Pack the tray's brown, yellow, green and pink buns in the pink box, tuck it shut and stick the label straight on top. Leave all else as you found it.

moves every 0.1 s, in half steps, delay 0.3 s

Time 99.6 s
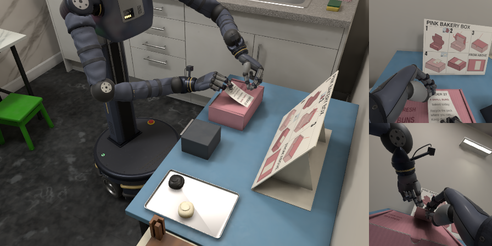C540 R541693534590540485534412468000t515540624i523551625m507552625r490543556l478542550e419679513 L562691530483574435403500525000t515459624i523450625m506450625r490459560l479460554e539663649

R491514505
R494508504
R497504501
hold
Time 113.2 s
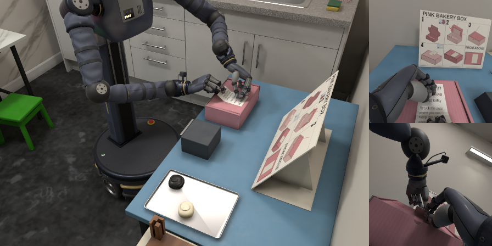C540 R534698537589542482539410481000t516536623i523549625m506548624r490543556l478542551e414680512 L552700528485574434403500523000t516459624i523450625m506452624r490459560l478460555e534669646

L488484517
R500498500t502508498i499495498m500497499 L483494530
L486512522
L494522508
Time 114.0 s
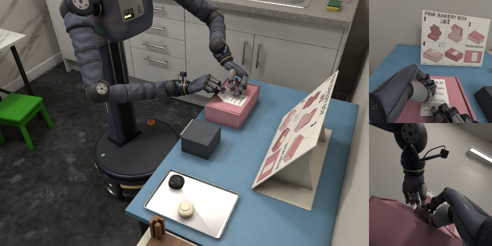C540 R535698536589542481539410481000t517536624i524548625m507547625r490543556l478542551e414680512 L549700533485574434403500523000t516459624i523450625m506452624r490459560l478460555e534670651

L492484514e508490512
L487494525
L489512521
L494526508
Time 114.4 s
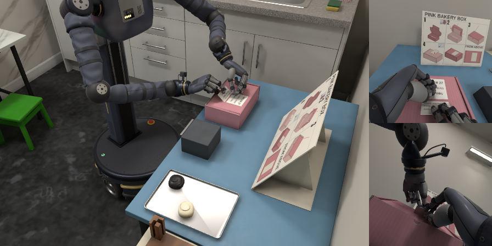C540 R535698536589542482539410481000t517536624i524549625m507547625r490543556l478542551e414680512 L548698533484574435403500523000t516459624i523450625m506451625r490459560l478460555e534670651

L497520501
hold
hold
Rt501508497i498496498m500498498
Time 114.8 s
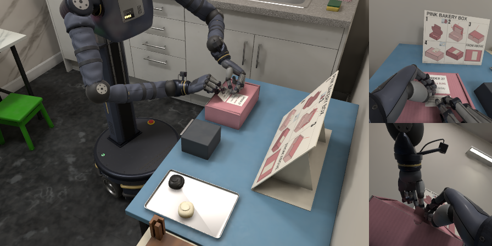C540 R535698537589542482539410481000t517536624i524548625m506547625r490543556l478542551e414680512 L546700537485574434403501523000t516459624i523450625m506452624r490459560l478460555e533670655

Rt500503499i499499499m500499499
Rt500499500i500501500m500501500
Rt500498500i501503501m500503500
Rt500497500i501506502m500504501
Rt500496500i501507502m500505501
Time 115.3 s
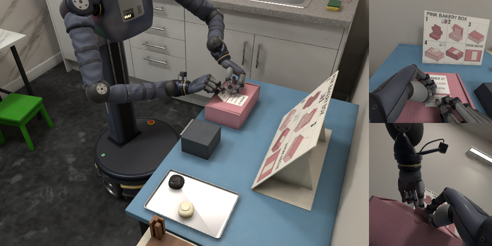C540 R535698537589542482539410481000t517535624i523547625m506547625r490543556l478542551e415680512 L546700537485574434403501523000t516459624i523450625m506452624r490459560l478460555e533670655

Rt499492500i501515501m500513501r500499502l500499501
Rt499492500i500513501m500511500r500498506l500498505
Rt498493499i500509499r500499505l500499504
Rr500499503l500499503
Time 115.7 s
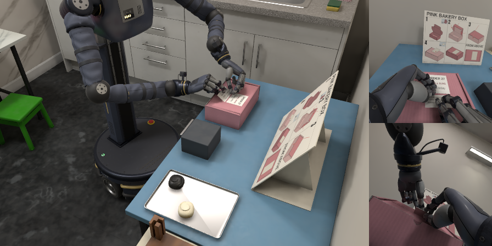C540 R534698537589542482539410481003t517532624i523550626m506550626r490543556l478542551e414680512 L546700537485574434403501523000t516459624i523450625m506452624r490459560l478460555e533670655

Rt497494500r500500502l500500502
R500502500r500500502 L501500498500500500500
R498502499t497494501r500500502
Rt497494501r500500502l501500502
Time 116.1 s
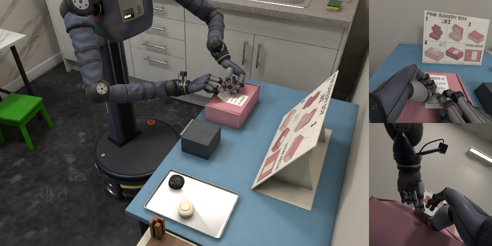C540 R535698537589542481539410481018t516528624i524561626m506561626r490541561l478540555e415679512 L546700537485574434403501523000t516459624i523450625m506452624r490459560l478460555e533670655

Rr500500502 L500502500
Rr500500502
Rl500500501
Rr500499501
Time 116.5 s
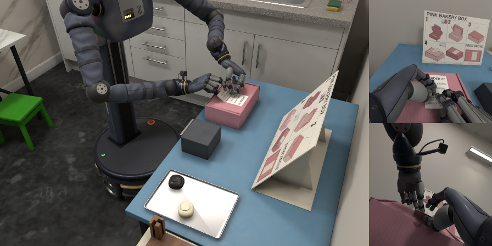C540 R535697537589542482539410481020t515527624i524562625m506561626r490541563l478540557e415679512 L546700537485574434403501523000t516459624i523450625m506452624r490459560l478460555e533671655

R498500499l500499501 L500504500
R499498497t497495501 L500506500
R499494497 L500508500
R499494497t497497501 L500510500
R501496498t498500500
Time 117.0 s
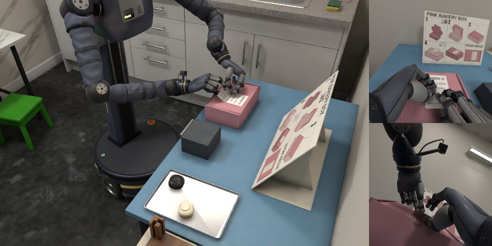C540 R535697537589542482539410481021t515526624i524562625m506561626r490540566l478539559e415679512 L546700537485574434403501523000t516459624i523450625m506452624r490459560l478460555e533671655

Rt498502500
Rt498503499
R501500498t501505500
Rt502507500
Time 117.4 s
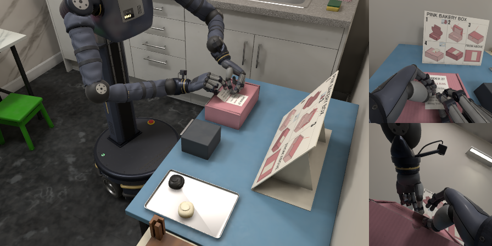C540 R535696537589542482539410481025t514522625i524562625m506561626r490540566l478539560e414679511 L546700537485573434403501523000t516459624i523450625m506452624r490459560l478460555e533671655

Rt502507500
hold
R503500499
hold
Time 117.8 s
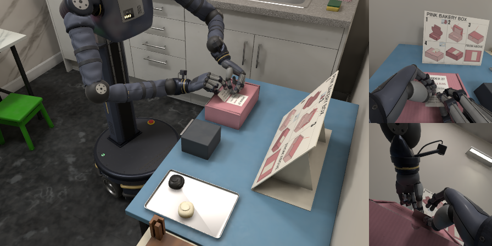C540 R535696536589542481539410481020t514526625i524562625m506561626r490540566l478539560e414679511 L546700537485573434403501523000t516459624i523450625m506452624r490459560l478460555e533671655

hold
hold
R499502502
R494502504
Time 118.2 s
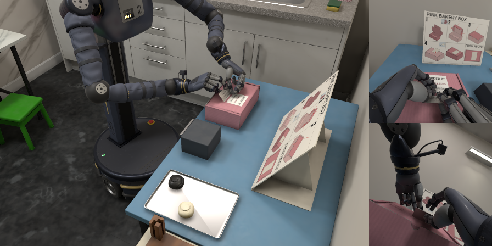C540 R535696536589542482539410481015t515531625i524562625m506561626r490540566l478539560e414679511 L546700537485573434403501523000t516459624i523450625m506452624r490459560l478460555e533671655

R491502505
R491504505
R491504505
R489502504
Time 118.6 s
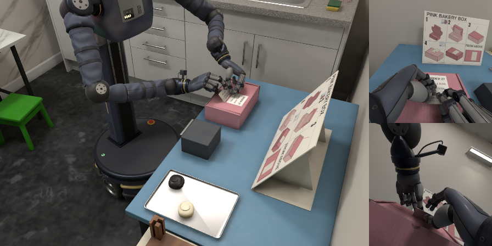C540 R534696537589542482539410481015t515531625i524562625m506561626r490540566l478539560e414679511 L546700537485573434403501523000t516459624i523450625m506452624r490459560l478460555e533671655

R489500504
R491500505
R493500506
R491502505
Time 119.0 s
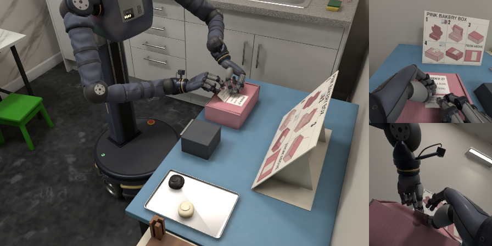C540 R532696538589542482539410481015t515531625i524562625m506561626r490540566l478539560e412680512 L546700537485573434403501523000t516459624i523450625m506452624r490459560l478460555e533671655

R491502505
R491500505
R494500504
hold
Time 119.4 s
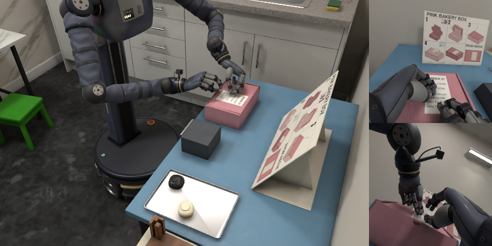C540 R530696539589542482539410481015t515531625i524562625m506561626r490540566l478539560e411680512 L546700537485573434403501523000t516459624i523450625m506452624r490459560l478460555e533671655

R500502500
hold
hold
R492498503t500493500i500508500m500508500
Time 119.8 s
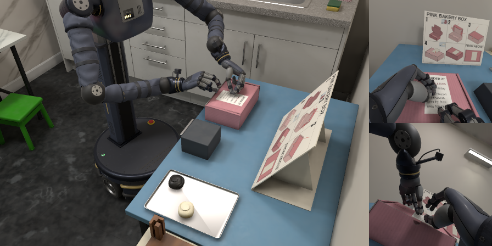C540 R528697540589542482539410481015t515531625i524562625m506561626r490540566l478539560e410681512 L546700537485573434403501523000t516459624i523450625m506452624r490459560l478460555e533671655

R482496505t500484500i500516500m500517500 L500506500
R466490507t500484500i500516500m500517500 L497494503504500502500
R454484506i500511500e465494485 L490482502
R441476496e454484476 L473480492502500501500
R433466484e443476471 L459492484
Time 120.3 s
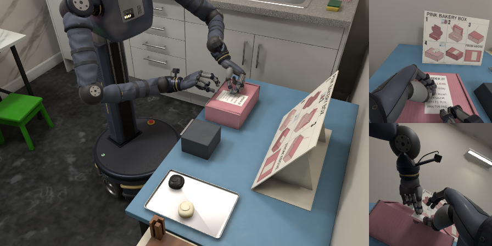C540 R526696541589542481539410481035t515522625i524572626m506572626r490540566l478539560e408681511 L546700537485574434403501523000t516459624i523450625m506452624r490459560l478460555e533671655

R430462471e434468467 L467510486
R431460463e432462466 L486524496
R436460466e436460468 L497518501
R443464471e441460474 L499504502
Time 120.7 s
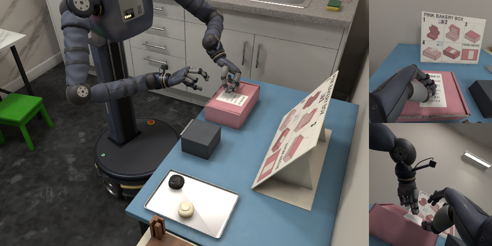C540 R512690539589543481539410481050t515514625i524579625m506580626r490540566l478539560e398678506 L540698535484575435403499523000t516459624i523450625m506451625r490459560l478460555e533671652

R458474477 L499492502
R474484484 L495482502
R490494493 L482482507
L469496511
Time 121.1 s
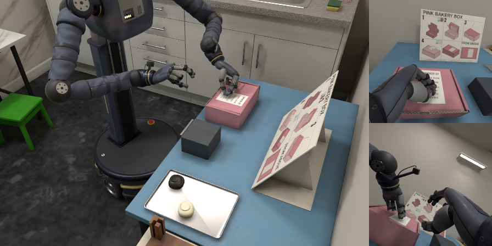C540 R498682532589542481539410481050t515514625i524579625m506580626r490540566l478539560e383669500 L539700535484575435403500523000t516459624i523450625m506451625r490459560l478460555e532673652

R499500502 L474512508
L489522504
L498518499
L500506500
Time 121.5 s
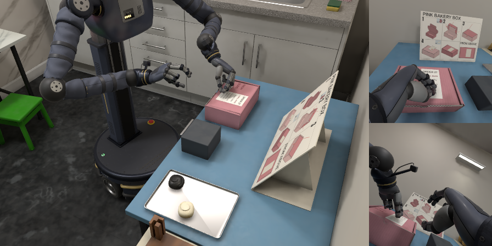C540 R496680531589542482539410481050t515514625i524579625m506580626r490540566l478539560e379666498 L535698537484575435403499523000t516459624i523450625m506451625r490459560l478460555e531673653

L500496500e508492501
L500486500
L500468500
L497458501
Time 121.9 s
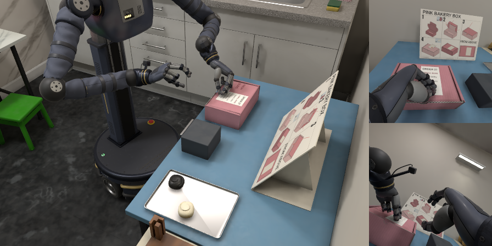C540 R496680531589542482539410481050t515514625i524579625m506580626r490540566l478539560e379666498 L534700537484575435403500523000t516459624i523450625m506451624r490459560l478460555e530675653

L498462499
L500476500
L500488500
hold
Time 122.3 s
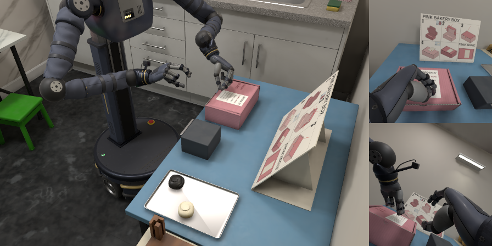C540 R496680531589542482539410481050t515514625i524579625m506580626r490540566l478539560e379666498 L534693537484575435403500523000t516459624i523450625m506451625r490459560l478460555e532672652

hold
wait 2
L502496510i500501500r500500501
L506492522t500504500i501494501m501493501r500500502l501500501
L508486541t500517501i503482502m501480502l501501502
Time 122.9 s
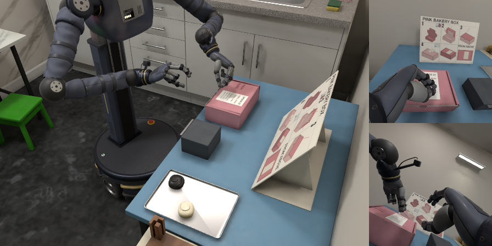C540 R496680531589542482539410481050t515514625i524579625m506580626r490540566l478539560e379666498 L534691537484575435403499523000t516459624i523450625m506451625r490459560l478460555e533671652

L513480560t500525501i500475501m501476502r500500502l500501504e514470563
L515476574t500523500i500478499m500477499r500500502
L516474583t499513500i498486499m500486499r500500502l500500502
L517472586r500500502
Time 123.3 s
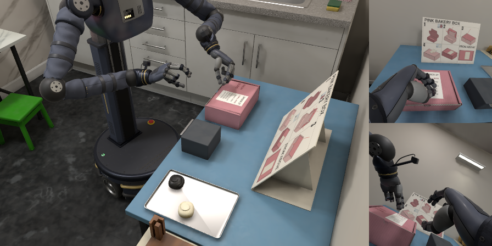C540 R496680531589542482539410481050t515514625i524579625m506580626r490540566l478539560e379666498 L535689542484575435403499523004t516463624i524444626m506444626r490459562l479460556e534670657

L518472584r500500502
L515476574
L513478565r500501501
L510484548
